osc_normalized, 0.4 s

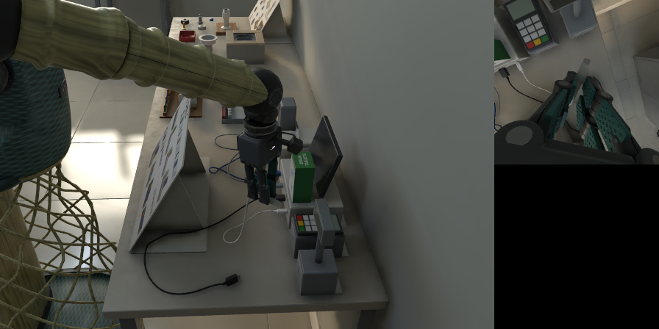R 691 -349 235, 5 -3 -100, -62 -78 0, 12. Base. Camera 612 -1124 853, 5 82 -58, 100 -5 1

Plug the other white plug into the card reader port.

[-0.009, 0.601, -0.408, -0.010, 0.006, 0.617, 0.87, 0.000, 0.000, 0.000]
